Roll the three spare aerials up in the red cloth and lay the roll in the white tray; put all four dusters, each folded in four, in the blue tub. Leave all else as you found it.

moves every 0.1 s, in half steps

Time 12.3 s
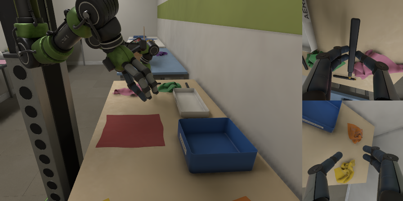C524 R492549372558577471531447421049t500466645i512533647m488533647e399529419 L490605557516598508402516494013t500514645i512484646m488484646e419529524

L506506369490502490500
L499508369490502493500
L493508370488502499500
L492508368486502505500
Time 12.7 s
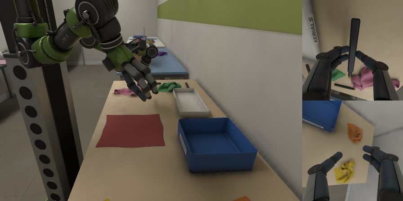C524 R492549372558577471531447421049t500466645i512533647m488533647e399529419 L491606535520598504402520494013t500515645i512485646m488484646e413528525

L490508370488502506500
L489508369488502506500
L489510369490502507500
L489508369491502508500
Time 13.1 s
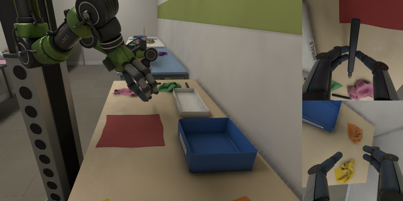C524 R492549372558577472531447421049t500466645i512533647m488533647e399529419 L489607513516599498401516494013t500515645i512485646m488484646e414528527

L490508367493502512500
L490508367495502514500
L491508366499502514500
L490510367501502516500
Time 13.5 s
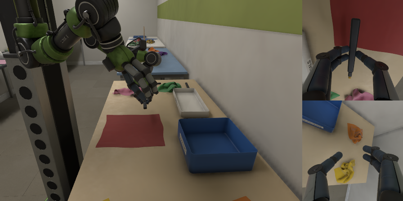C524 R492549372558577471531447421049t500466645i512533647m488533647e399529419 L487609492509600497401509495013t500515645i512485646m488484646e423529526

L490514367504500515500
L490520370506500515500
L492530384504500511500
L493540402
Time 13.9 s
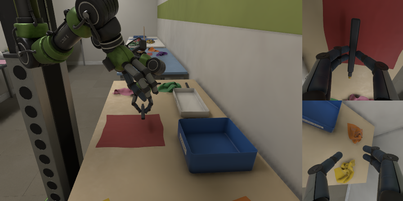C524 R492549372558577471531447421049t500466645i512533647m488533647e399529419 L486612471501600500400501495013t500515645i512485646m488484646e435528517

L494550428
L496552449
L497546468
L497536480
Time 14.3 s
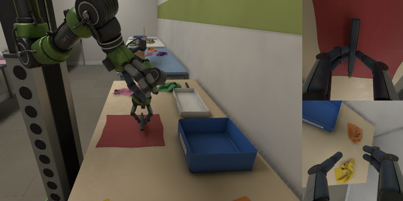C524 R492549372558577472531447421049t500466645i512533647m488533647e399529419 L485621460500600500400500495013t500515645i512485646m488484646e443525510

L497524490
hold
hold
hold
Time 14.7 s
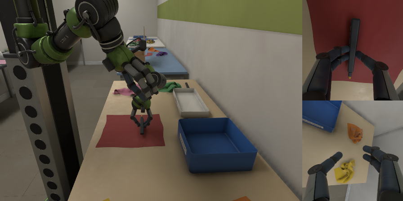C524 R492549372558577472531447421049t500466645i512533647m488533647e399529419 L485624459500600500400500495013t500515645i512485646m488484646e445524508

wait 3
L500498503
hold
L500500503
hold
hold
L499498502
hold
L499500502
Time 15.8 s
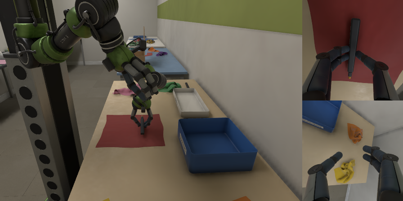C524 R492549372558577472531447421049t500466645i512533647m488533647e399529419 L485624459500600500400500495013t500515645i512485646m488484646e445524508

L499502502
L499506502
L499510502
L499512502
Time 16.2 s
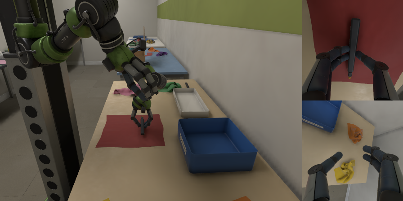C524 R492549372558577472531447421049t500466645i512533647m488533647e399529419 L485625459500600500400500495013t500515645i512485646m488484646e446524507

L499514502
L499512502
L496510502
L496506502
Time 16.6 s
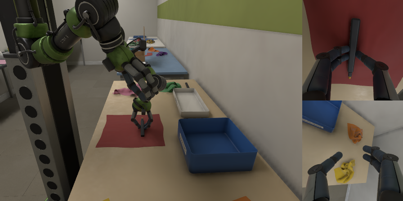C524 R492549372558577472531447421049t500466645i512533647m488533647e399529419 L485627459500600500400500495013t500515645i512485646m488484646e447524506

L497504500
hold
hold
hold
Lt500491497i500509497m500507498
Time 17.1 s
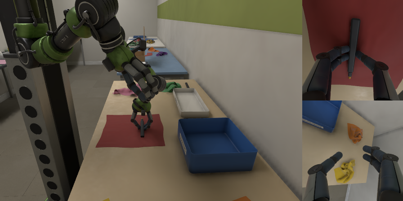C524 R492549372558577472531447421049t500466645i512533647m488533647e399529419 L485628459500600500400500495013t500515645i512485646m488484646e447523506

Lt500496499i500504499m500503499
L499498502t500501500i500499500m500499500
Lt500502500i500498500m500498500
Lt500503500i500497500m500497500
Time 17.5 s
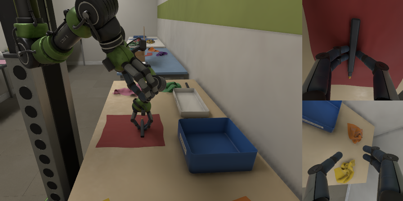C524 R492549372558577472531447421049t500466645i512533647m488533647e399529419 L485628459500600500400500495017t500516646i512483646m488483646e447523506

Lt500504500i500496500m500496500
Lt500510500i500492500m500492500
hold
hold
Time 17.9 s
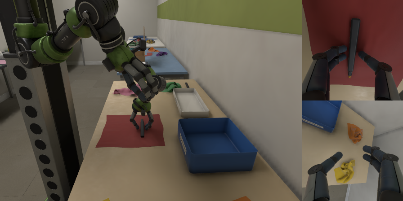C524 R492549372558577472531447421049t500466645i512533647m488533647e399529419 L485628459500600500400500495031t500525646i512477646m488476646e447523506

hold
hold
L499498502
hold
hold
L499498502
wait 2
L498486503500496500500
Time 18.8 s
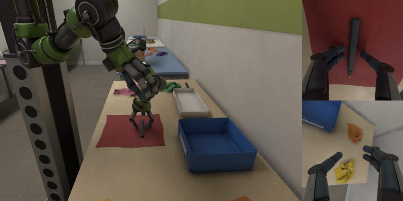C524 R492549372558577472531447421049t500466645i512533647m488533647e399529419 L485627459500600500400500495036t500527646i512475646m488474646e447523506

L499474504500492500500
L500456510500484500500
L501442516500478500500
L504430528500472500500
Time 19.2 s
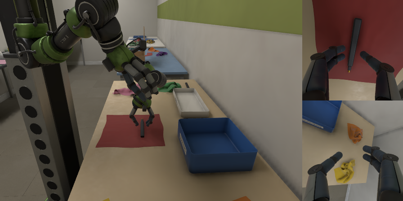C524 R492549372558577472531447421049t500466645i512533647m488533647e399529419 L485622460500600500401500488036t500527646i512475646m488474646e443525510

L507424543500466500500
L514428568500460500500
L520438593500456500500
L526452612500456500500
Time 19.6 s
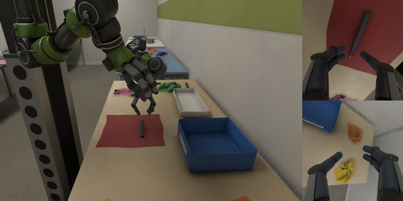C524 R492549372558577472531447421049t500466645i512533647m488533647e399529419 L488610470500600500405500468036t500527646i512475646m488474646e434528519

L527464623500458500500
L528472629502460501500
L528476632503460500500
L528476632503460500500
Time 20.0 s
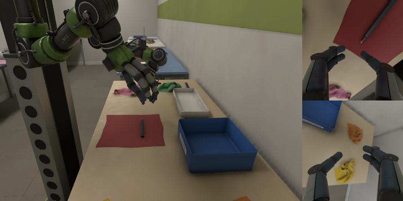C524 R492549372558577472531447421049t500466645i512533647m488533647e399529419 L492604490499600499416499446036t500527646i512474646m488474646e427529524

L528478632501460498500
L528478632501460498500
L528478632501460496500
L528478632502460491500
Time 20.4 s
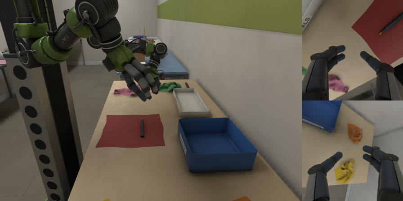C524 R492549372558577472531447421049t500466645i512533647m488533647e399529419 L498601511500600499430500428036t500527646i512474646m488474646e425529526

L528478632502462487500
L528478632501462488500
L526478632503462492500
L523478632503462492500
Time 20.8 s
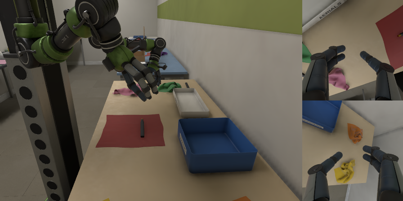C524 R492549372558577472531447421049t500466645i512533647m488533647e399529419 L502597533506600500448503415036t500527646i512474646m488474646e425529526

L520480633504464491500
L513482635506466489500
L506482635507468490500
L499482634508470489500
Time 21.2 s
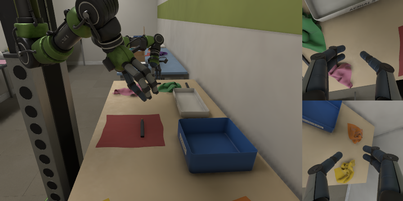C524 R492549372558577472531447421049t500466645i512533647m488533647e399529419 L506594555511599503466507406036t500527646i512474646m488474646e429528529

L493484632507472490500
L490484633508474493500
L487486633505476496500
L487486633504476501500
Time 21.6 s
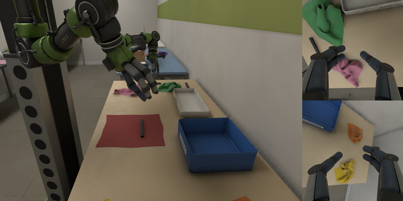C524 R492549372558577472531447421049t500466645i512533647m488533647e399529419 L505592577515599509481511402036t500527646i512474646m488474646e434528534

L486486635502476501500
L487484633502476501500
L486484635502476501500
L487484633500476503500
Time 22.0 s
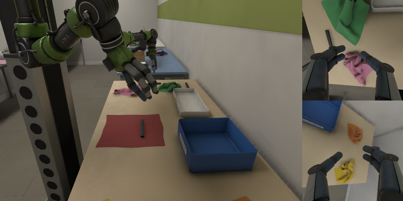C524 R492549372558577472531447421049t500466645i512533647m488533647e399529419 L503590599513599511494512401036t500527646i512474646m488474646e440525545

L487484633496476505500
L487486623493478510500
L489486612489480512500
L491488596489484512500
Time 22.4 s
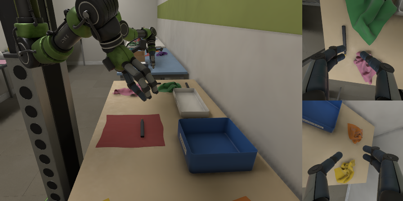C524 R492549372558577472531447421049t500466645i512533647m488533647e399529419 L501588620507599508507508401036t500527646i512474646m488474646e448518562

L493488580487486510500
L494490561488488509500
L495492544490492507500
L495494524494496505500
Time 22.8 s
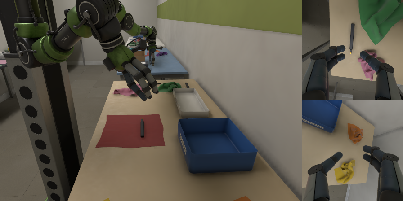C524 R492549372558577471531447421049t500466645i512533647m488533647e399529419 L500587632501600501514501401036t500527646i512474646m488474646e454508577

hold
L496496502
hold
hold
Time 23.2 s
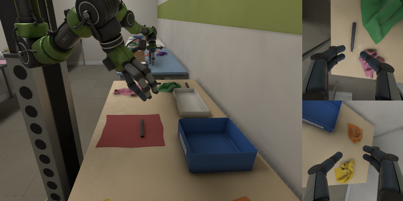C524 R492549372558577471531447421049t500466645i512533647m488533647e399529419 L500586633500600500514500401036t500527646i512474646m488474646e455505579

L498498499
hold
R498502499 L498502499
R498512499e501514498 L498510499e500512500
R497526498e501528498 L497524498e500528500
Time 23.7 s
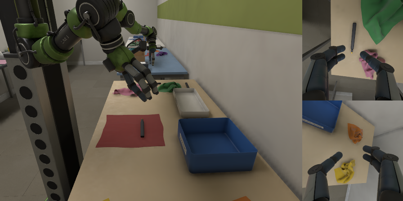C524 R492550372558577471531447421049t500466645i512533647m488533647e399529419 L500587633500600500514500401036t500527646i512474646m488474646e455505580

R497542498e500544500 L498540496e500544500
R497556498e499550502 L498554496e503548502
R498564499e496554502 L498562499e504548505
R498562499e499554502 L498560499e502550504
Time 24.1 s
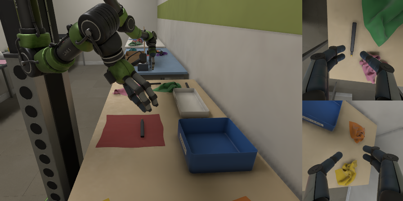C524 R492559372558577471531447421049t500466645i512533647m488533647e399536420 L500597633500600500514500401036t500527646i512474646m488474646e455513580

R498556499e500554500 L498554499e500552503
R497554498e500554500 L498552499e502552501
R497554498e500554500 L497550498e502552501
R497554498e500554500 L497552498e502552501
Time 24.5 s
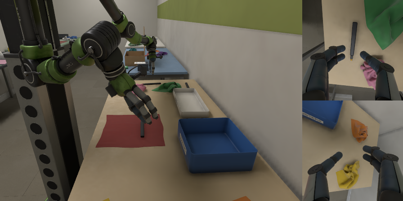C524 R492568372558576471531447421049t500466645i512533647m488533647e399545420 L500606633500600500514500401036t500527646i512474646m488474646e456521580

R497552498e500554500 L497550498e500552500
R498550499e501554498 L498550499e500552500
R498550499e501554498 L498548499e500554500
R498552499e501554498 L498550499e500554500
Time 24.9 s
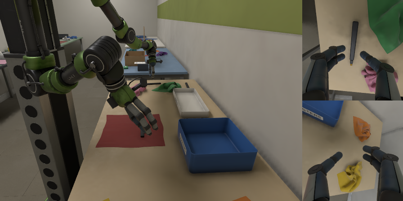C524 R492577372558577471531447421049t500466645i512533647m488533647e399554420 L500614633500600500514500401036t500527646i512474646m488474646e455530580

R497552498e500554500 L498550499e502554501
R497548498e501554498 L498546499e500556500
R497538498e504550498 L498536499e498554496
R498522499e504534498 Le498538496
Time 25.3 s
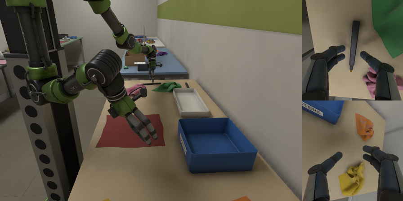C524 R492584372558577471531447421049t500466645i512533647m488533647e399563419 L500622633500600500514500401036t500527646i512474646m488474646e455539580

hold
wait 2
L497500498
L497502498
L497504498
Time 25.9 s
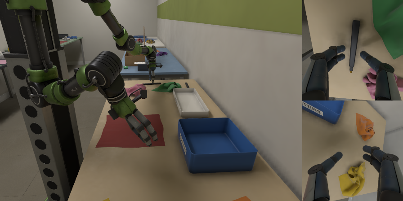C524 R492585372558577471531447421049t500466645i512533647m488533647e399565419 L500623633500600500514500401036t500527646i512474646m488474646e455542579

L497508498
L498510499
L497512498
L498512496
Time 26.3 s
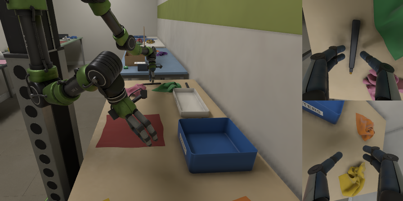C524 R492585372558577471531447421049t500466645i512533647m488533647e399565419 L500624633500600500514500401036t500527646i512474646m488474646e455541580

L498512496
L498512496
L498514496
L497512498
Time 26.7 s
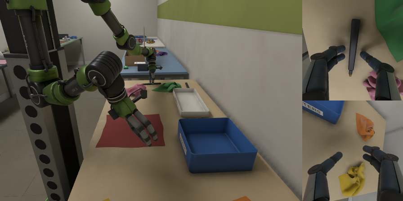C524 R492585372558577471531447421049t500466645i512533647m488533647e399565419 L500627632500600500514500401036t500527646i512474646m488474646e456540580

L497508498
L498504499
hold
hold
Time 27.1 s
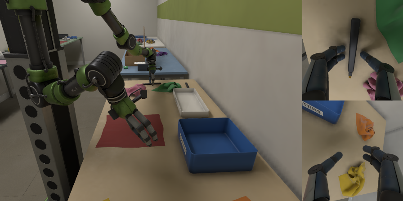C524 R492585372558577471531447421049t500466645i512533647m488533647e399565419 L500628632500600500514500401036t500527646i512474646m488474646e456540581

hold
Lt500495500i500505500m500504500
hold
Lt500495500m500504500
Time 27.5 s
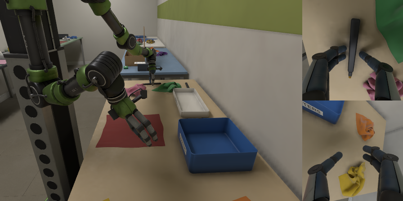C524 R492585372558577471531447421049t500466645i512533647m488533647e399565419 L500628632500600500514500401029t500524646i512478646m488477646e456540581

Lt500495500i500505500m500504500
Lt500495500i500505500m500504500
Lt500495500i500505500m500504500
Lt500495500i500505500m500504500
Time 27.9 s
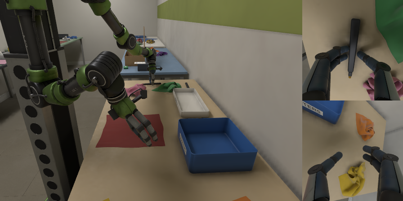C524 R492585372558577471531447421049t500466645i512533647m488533647e399565419 L500628632500600500514500401020t500519645i512483647m488481646e456540581

Lt500495500i500505500m500504500
Lt500495500i500505500m500504500
Lt500500499i500500499m500504501
Lt500498499i500502499m500501500
Lt500493497i500505498m500503498
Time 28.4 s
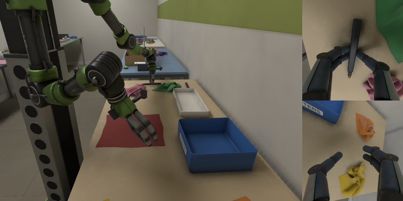C524 R492585372558577471531447421049t500466645i512533647m488533647e399565419 L500628632500600500514500401016t500518645i512485647m488485647e456540581

Lt500488496i500509497m500506497
Lt500486495i500511497m500508497
Li500511496m500509497
hold
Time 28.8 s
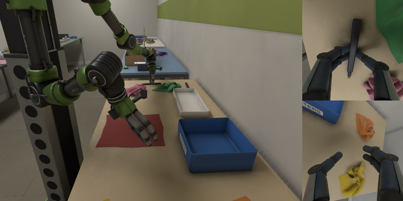C524 R492585372558577471531447421049t500466645i512533647m488533647e399565419 L500628632500600500514500401013t500515645i512486646m488485646e456540581

hold
R498498499
R498492499e500492500 L497492498e500490503
R498478499e500480500 L497480498e500476503
R497462498e500462500 L498462499e500460503
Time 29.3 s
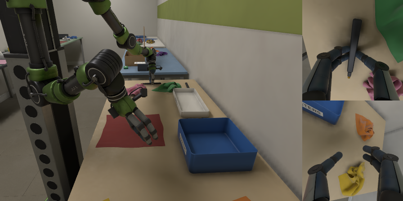C524 R492583372558577471531447421049t500466645i512533647m488533647e400564419 L500627632500600500514500401013t500515645i512486646m488485646e456539581

R497448498e501452498 L498444499e500452500
R497436498e504446498 L498430499e498450496
R497434498e504444498 L497430498e498448496
R497438498e501444498 L498434499e498444499
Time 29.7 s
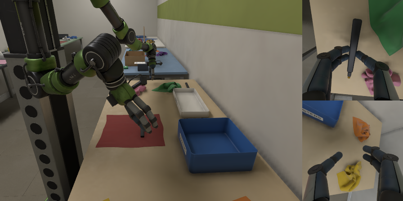C524 R492573372558577471531447421049t500466645i512533647m488533647e400556419 L500616632500600500514500401013t500515645i512486646m488485646e456531580

R498442499e500444500 L497442498e502442501
R497442500e500444500 L498440499e502442501
R497444500e500444500 L498442499e502444501
R497446498e500446500 L498442499e502444501
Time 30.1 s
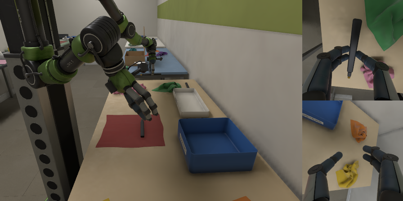C524 R492563372558577471531447421049t500466645i512533647m488533647e400546419 L500607632500600500514500401013t500515645i512486646m488485646e456522580

R497448498e500446500 L497446498e502444501
R497446498e500446500 L497444498e502444501
R498446499e500446500 L497444498e502444501
R498446499e500446500 L497442498e502444501
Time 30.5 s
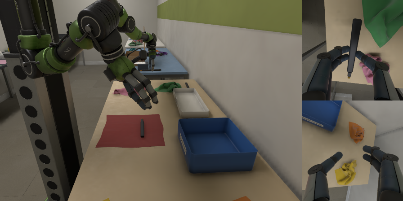C524 R492555372558577471531447421049t500466645i512533647m488533647e400537419 L500598632500600500514500401013t500515645i512486646m488485646e456513580

R498452499e499444502 L498450499e504440505
R497462498e496450502 L498460499e506440509
Le506458509
hold
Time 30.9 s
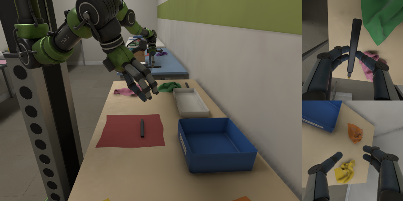C524 R492549372558577472531447421049t500466645i512533647m488533647e400529419 L500592632500600500514500401013t500515645i512486646m488485646e456504581

hold
hold
L498496486
L499498472500504500500
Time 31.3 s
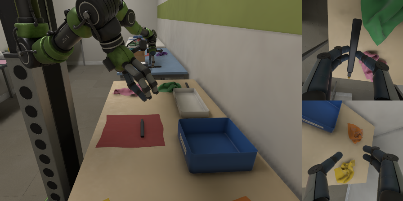C524 R492549372558577471531447421049t500466645i512533647m488533647e399529419 L500592632500600500514500401013t500515645i512486646m488485646e456504581

L501500453500508500500
L503500437500512500500
L505502416501514498500
L506502399502518497500
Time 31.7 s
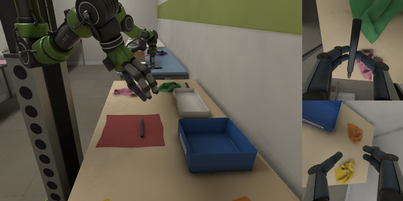C524 R492549372558577471531447421049t500466645i512533647m488533647e399529419 L501593621500600500507500400013t500515645i512486646m488485646e453511572

L507504385508520493500
L505504376510522490500
L506504369510522490500t500489496m500510496
L506504369508522489500
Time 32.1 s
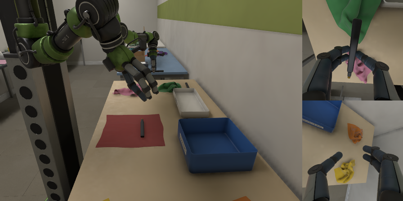C524 R492549372558577471531447421049t500466645i512533647m488533647e399529419 L503594601505600506495506400013t500515645i512486646m488485646e446522553

L507504368507522490500
L508506370504524491500
L508506370501524496500
L509506372497524500500
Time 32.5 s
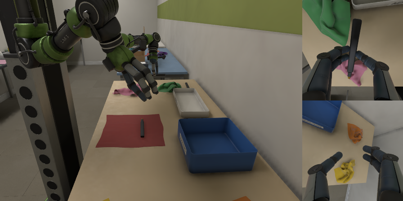C524 R492549372558577471531447421049t500466645i512533647m488533647e399529419 L504595580510599507482509402013t500515645i512486646m488485646e438527539

L508506370496524502500
L508506370496524502500
L502508371495526504500
L498508370495528506500
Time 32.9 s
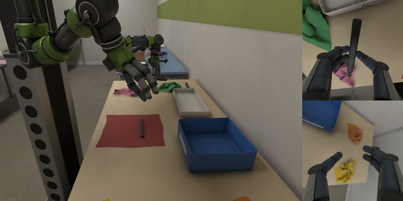C524 R492549372558577471531447421049t500466645i512533647m488533647e399529419 L506596558509600504468507405013t500515645i512486646m488485646e432528531

L491508373495532506500
L485510371496534505500
L480512374496536505500
L475514374498538506500
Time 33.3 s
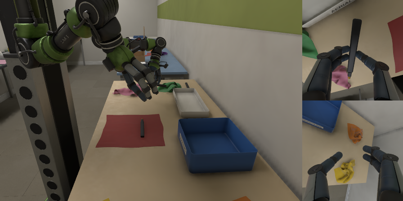C524 R492549372558577471531447421049t500466645i512533647m488533647e399529419 L503598537506600501451504413013t500515645i512486646m488485646e428529527

L471514376498540506500
L470516374499542504500
L468516376498542506500
L468516376500542507500
